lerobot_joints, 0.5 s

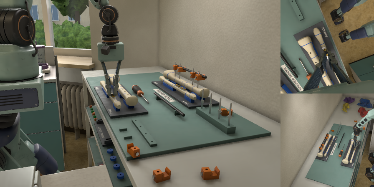R joints -60 25 -49 136 37 33 81, 346 89 78, 0 0 -100, -98 18 0, 8. Torso joints 348. Base. Camera 130 -842 357, 32 90 -29, 94 -34 0
{"j1.pos": -59.9, "j2.pos": 25.3, "j3.pos": -49.2, "j4.pos": 135.8, "j5.pos": 37.2, "j6.pos": 32.6, "j7.pos": 81.5, "grip.pos": 6, "t1.pos": 347.9, "forward.pos": 0.0, "left.pos": 0.0, "turn_left.pos": 0.0}

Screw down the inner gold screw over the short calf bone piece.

{"j1.pos": -64.9, "j2.pos": 28.4, "j3.pos": -55.5, "j4.pos": 135.9, "j5.pos": 43.5, "j6.pos": 35.0, "j7.pos": 105.4, "grip.pos": 11, "t1.pos": 347.9, "forward.pos": -0.1, "left.pos": 0.1, "turn_left.pos": 0.0}
